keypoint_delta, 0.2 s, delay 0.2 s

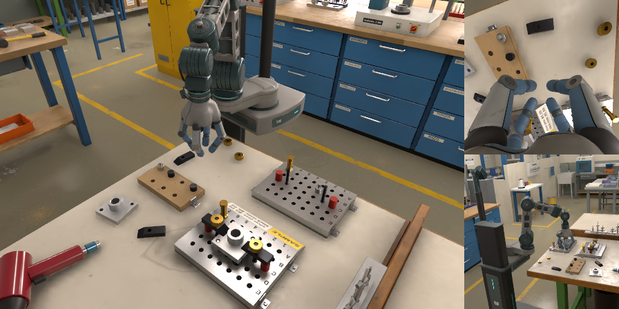R -85 567 800, 1 100 0, 98 -1 -20, 33, tips 0 -26 157, 26 0 157, 0 26 157, -25 0 157. Base. Camera 703, 0 60 80, 100 0 0

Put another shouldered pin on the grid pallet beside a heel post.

R392521525501499494493500505t500500500i500500500m500500500r500500500 B500500500
